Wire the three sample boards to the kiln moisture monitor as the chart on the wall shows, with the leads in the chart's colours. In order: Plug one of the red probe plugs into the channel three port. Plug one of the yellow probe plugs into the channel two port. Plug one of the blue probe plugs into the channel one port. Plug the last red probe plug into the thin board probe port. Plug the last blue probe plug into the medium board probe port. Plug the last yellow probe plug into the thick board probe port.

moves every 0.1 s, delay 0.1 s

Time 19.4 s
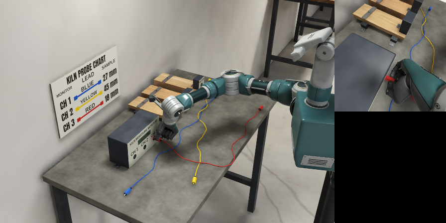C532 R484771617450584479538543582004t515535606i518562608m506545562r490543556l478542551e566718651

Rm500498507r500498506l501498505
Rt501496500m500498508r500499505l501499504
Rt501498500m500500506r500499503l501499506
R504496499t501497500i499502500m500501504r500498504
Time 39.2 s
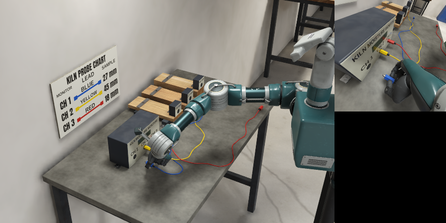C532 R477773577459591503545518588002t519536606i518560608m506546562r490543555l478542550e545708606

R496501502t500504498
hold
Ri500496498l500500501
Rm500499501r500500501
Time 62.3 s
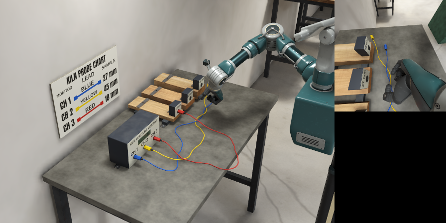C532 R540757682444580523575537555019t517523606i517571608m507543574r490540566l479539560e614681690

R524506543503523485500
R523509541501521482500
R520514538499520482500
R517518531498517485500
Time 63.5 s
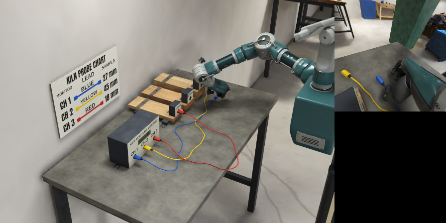C532 R558768713496590542600501507019t517523606i517571608m507543574r490540566l479539560e608692688

R500511512
R500515515
R500515515
R500514510
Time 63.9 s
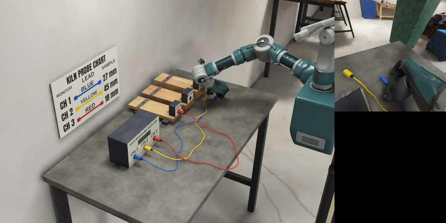C532 R558772718496591542600501507019t517523606i517571608m507543574r490540566l479539560e607695688

R500513505500499500500
R500511501
R500510499
R500506498
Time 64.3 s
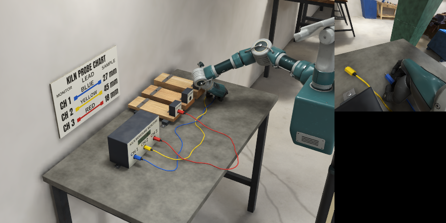C532 R558778721496591542600501508019t517523606i517571608m507543574r490540566l479539560e606699687

hold
Ri499500501
Rt499502501i499498501
Rt500508501i500492501
Rt500512500i501489500
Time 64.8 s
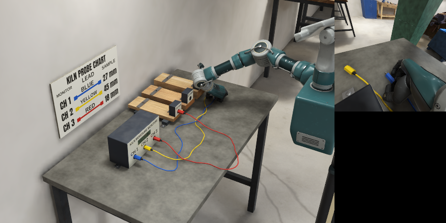C532 R558779721496590542600501508019t517524606i517571607m507543574r490540566l479539560e605700687

R501502499i501490500
Ri501495500
Rt499497499i500497498
Rt500506495i502489493m500500498r500500498l500500498
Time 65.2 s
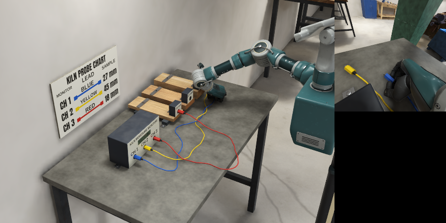C532 R557779721496591542600501508005t518532607i518562608m507543574r490540566l479539560e605700687

Rt501515491i504482488m500500497r500500497
Rt502518491i504482489m500500497l501500497
Rt503519491i504482491m500500497r500500497
Rt503519491m500500497r500500497l501501497
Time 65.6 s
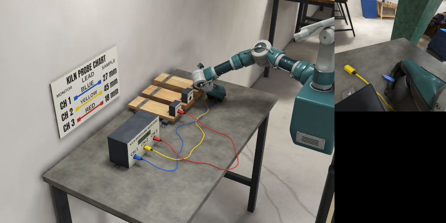C532 R557780721496591542600501508002t518534604i519557605m507543571r490540563l479539557e605700687

Rt502517492i503483491m500500497
Rt502514492i503485491m500500497r500500497l500500498
R501500499t502511494i503488493m500500497l500500498
R501495499t502508496i502490495m500500497r500501497l500500498
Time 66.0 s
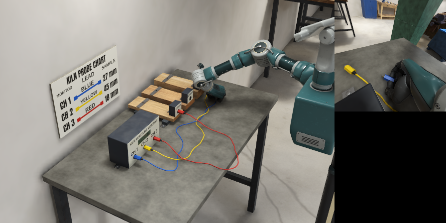C532 R557779721496591542600501508001t518534605i519557607m507543567r491540560l479540554e605700687

R501489498t502507497i502491496m500500497l500501498
R500485497500499501500t501504498i501493497m500501498r499501498
R499484494501498502500t500501499i499496498m500501498r499501498l500501499
R497486486502493504500t500499499i499498499m500501499r499501499l500501499
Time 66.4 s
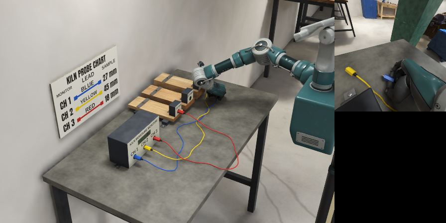C532 R557776721495591542600501509002t518534606i519558608m507544564r490541557l479540552e606698688

R494488477504487507500m500500501r500501500l500501500
R491488468504482511500m500500502r500501501l500500501
R489488461503478514500t501503498i501496498
R488488457499475514500t501506497i501494497
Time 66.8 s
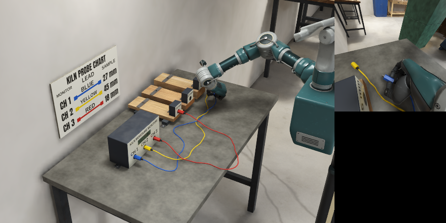C532 R554771712478587544596511526004t518532606i518558608m507544564r490542557l478541552e611690690

R487489457496473512500t501507497i502492496m500500499r500501499l500500499
R486491459492473509500t501507497i502491496e517489506
R485493462489473506500t500505497i501493496m500501498l500501499e515492505
R482494466487474504500t500504498i500495498e513496505
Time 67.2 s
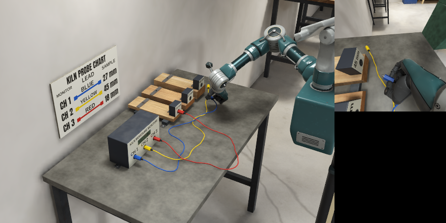C532 R547766694449582525576529559003t519533606i519557607m507544564r490543556l478541551e619684693

R481495472488476502500t500501499i500496498r500500499
R479499486492484501500t501502498
R479503499496493500500t501500499i501497499
R486503503499498500500m500499501r500500501l501499501
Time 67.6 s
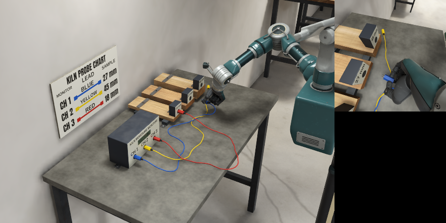C532 R539764682443582494552542574004t518533606i518558608m507545562r490543556l478542551e622683694

R495500501m500499502
Rt500501499i500497498r500499501
Rt500504499i500495498
hold
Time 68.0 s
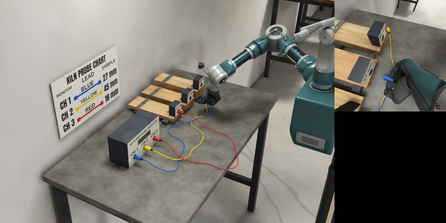C532 R535765683443582492551542575004t519533606i519558608m507544564r490543557l478541552e620685694

Rm500500499r500501499
hold
hold
R496499502501497501500t501503498m500500501r500500501
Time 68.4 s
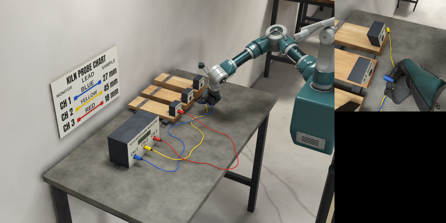C532 R535765683443582492551542575004t518533607i518558608m507544564r490543557l478541552e620685694

R492499505502494502500i501496498r500499501
R490499507502494503500i501496499m500500502l500500501
R490499506502495503500t500502499r500499501
R490499505501497502500
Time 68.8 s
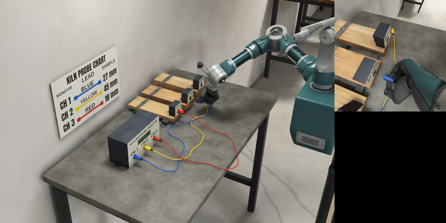C532 R533765685442581490546542578003t519533607i518558608m507544564r490542557l478541552e620685694

R491499504500498501500t500503498i500495497m500500501r500500502l501499501
R493499503t501507496i501492495
R495499502t501511494i502489493m500500499r499500500l501500500
R495499501t500511494i502488494r499501498l500501499
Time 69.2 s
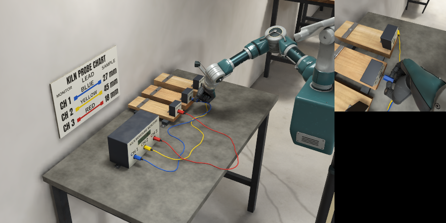C532 R528765688441580488542543580003t518533606i518557608m507544566r490542559l479540553e619686694

R495499501m500500498
R493498501t501513494i503486493r500501498l500501498
R492498501t502515492i503483490m500501498
R491498501t503517491i504481489
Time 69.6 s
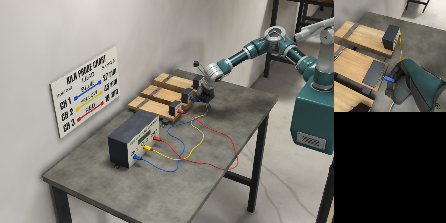C532 R527765688441580489542543580002t516534606i518557608m507544564r490543557l478541552e618687693

R490497500t504519489i505479487r500500499
R488496500t505521487i505477484
R487496501t505522487
R486495502t505521487
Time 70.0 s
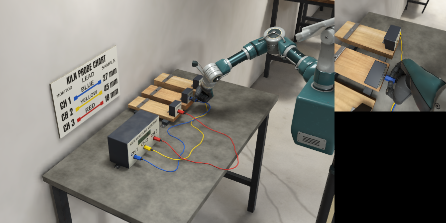C532 R526765689441580489543542580001t515535605i518558608m507545563r490543556l478542551e617687693

R485494502
R487496500
hold
hold
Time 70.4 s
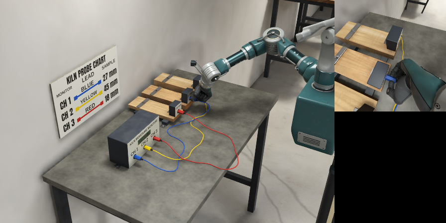C532 R525765689441580489543542580000t514536604i518558608m507545563r490543556l478542551e616687692

R495497499
R500498498
R502498497501499501500
R503498496
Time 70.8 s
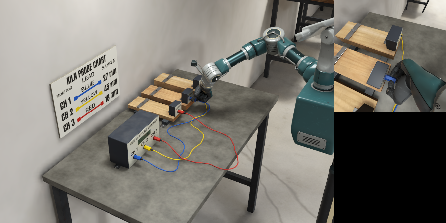C532 R525765689441580489542543580000t515536604i518558608m507545563r490543556l478542551e616687693

Ri506475483
hold
hold
Rt504519489i505478485m500499501
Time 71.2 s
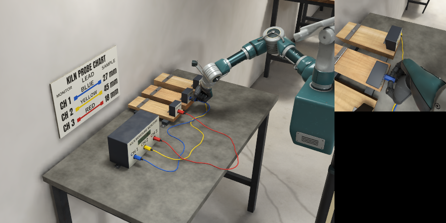C532 R525765689441580489542542580001t516536605i518558608m507545563r490543556l478542551e617687693

Rt503509496i503489492m500499505r500499504l501498502
Rt502497501i500503498m500499506l501498505
Rt501492503i498508499m500499508r500498508l501498508
Rt500491503i496508499m499499507
Rt499494501i497506500r500499504l500500504
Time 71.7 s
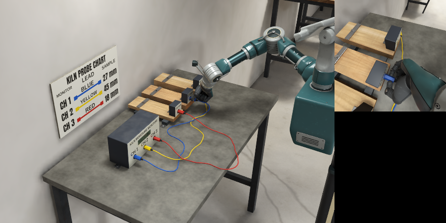C532 R526764689440580489542543580006t518533606i519562608m507544569r490541561l479539556e618687693

Rt500498499i499501500r500500502l500500502
Rt500501499i500499500l500500501
R504497499m500501501r500500501
R510490499
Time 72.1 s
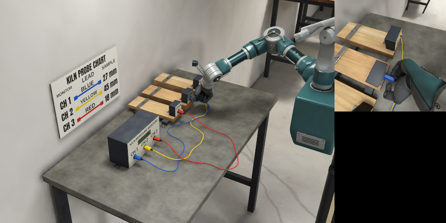C532 R526764689440580489542542580013t517527607i517567608m506543574r490540566l479539560e618687693

R517485496e514489504
R523483491
R530485495501499499500
R535489507503498497500
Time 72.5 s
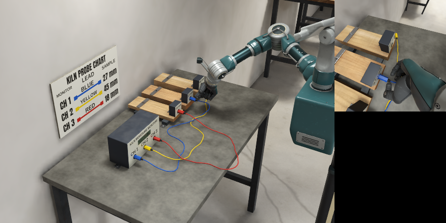C532 R532759687440579489542542580012t518528607i517567608m506544574r490540566l479539560e624683695

R534495524506496496500t500504500i501495500
R527502538508495495500
R521506547508495494500i501495500e525514509
R518508550509495494500t500502500i500495500
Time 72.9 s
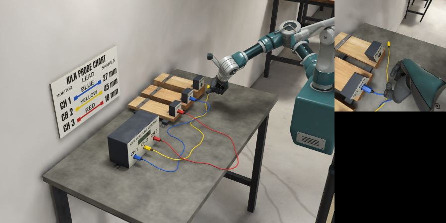C532 R546757697445583493539534585008t518531607i518563608m506544574r490540566l479539560e637682699

R516509551509496495500i500495500e518515506
R514508549509496495500t500502500i500495500e515515505
R513508546509496496500t500503500i501495500
R511508544509496496500t500503500i501495500
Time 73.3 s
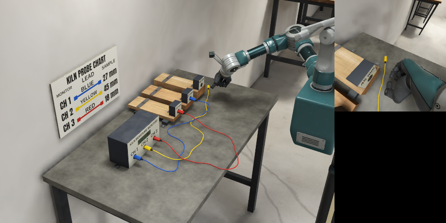C532 R553761719452588500536520591003t518533607i518558608m506544574r490540566l479539560e645688702

R509508542508496496500t500503499i501495499e506511502
R508508542508497497500t500503499e505514502
R508508538507497497500t500503500e504514502
R506506531506497498500t500503500i500499500e500508501
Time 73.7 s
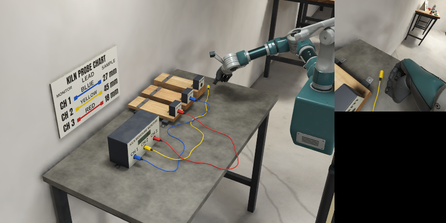C532 R557765739457590507531507595000t518537606i519552608m506544574r490540566l479539560e648693703

R504503520505498499500t500504500
R502501508t500505500
Rt500502498i500497498l500500499
R500499499500501500500t500502498m500500497r500500497l500500498
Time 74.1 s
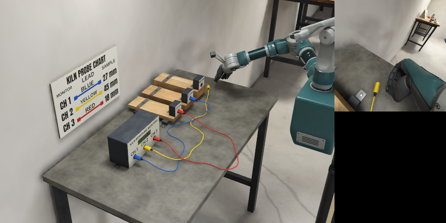C532 R559767749459591512528500596000t517540607i519552608m506544574r490540566l479539560e648695703

Rl501500497
Rm500500497r500500497
Rm500500497r500500497l500501498
Rm500500497r500501498l500501498
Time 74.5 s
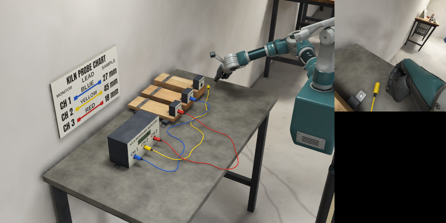C532 R559767749459591512529500596000t517540606i519551607m506544571r490540563l479539557e648695703

Rr500501498
R495500499
R485503502t501501499l500500499
R476506505
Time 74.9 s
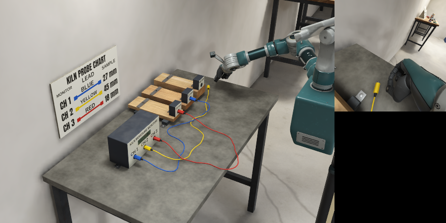C532 R559767749459591512529500596000t517540606i519551607m506544569r490541561l479540556e647695703

R471509507
R474510507501499500500t500502499
R483511504
R492512502
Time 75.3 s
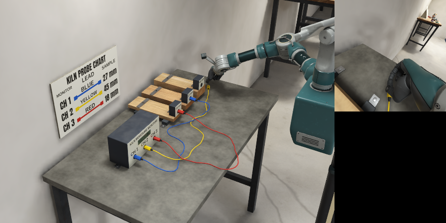C532 R547772752460591512528500596000t518539606i519551607m506544569r490541561l478540555e635698701

R497513500
R500512498500500500500
R503509496
R507506494500499500500
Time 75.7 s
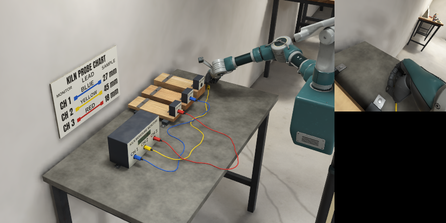C532 R545777753459591512528500596000t518540606i519551607m506544569r490541561l478540555e631701700

R512502491500498500500
R516499488500497500500
R521499486500497500500t500501499
R524499484500497500500
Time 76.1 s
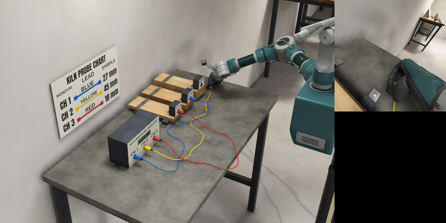C532 R549779750459591511525500597000t518540606i519551607m506544569r490541561l478540555e636701702

R525499483500496500500i500499499
R526500482500496500500e528496503
R526500482500496500500
R525499482500496500500
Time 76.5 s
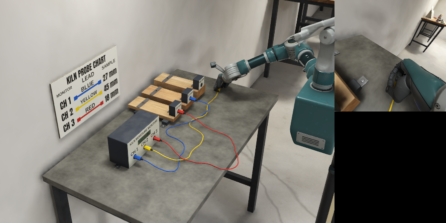C532 R559779743459591509520500598000t517539606i519551607m506544569r490541561l478540555e649699704

R524500483500496500500
R517494488500497500500e525503499
R506485494e515503500
R499479496500502500500t500501500i501500500
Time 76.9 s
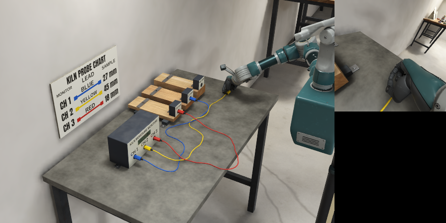C532 R568779737458591507515500599000t517539606i519551607m506544569r490541561l478540555e661699704

R498480496500508500500t500495501i499507501m500500502r500500502l500500502
R500485492500515500500t500489500i498515501m500499504r500499505l501498503
R502487489500523500500t500487502i498516501m500500505l501498503
R503490486500528500500t500490502m500500503l500499502
